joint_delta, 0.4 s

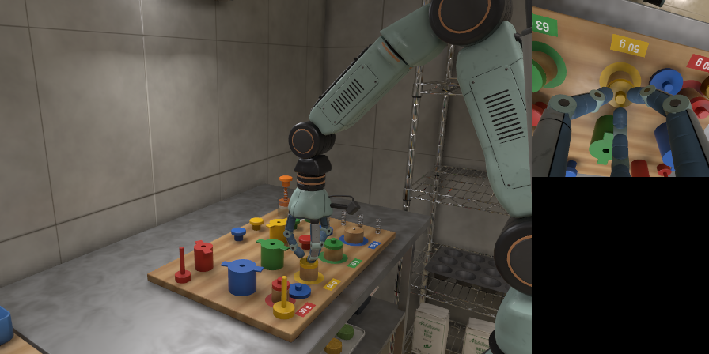R joints -4 5 119 -1 44 -74, 371 23 80, -1 0 -100, 21 98 0, 21, tips 0 -19 147, 16 9 146, -16 9 147. Torso joints 160. Base. Camera -92 721 477, 62 -74 -26, -76 -64 0

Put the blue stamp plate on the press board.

R448468496488538558501t500500500i501500501m500500500 B500500500
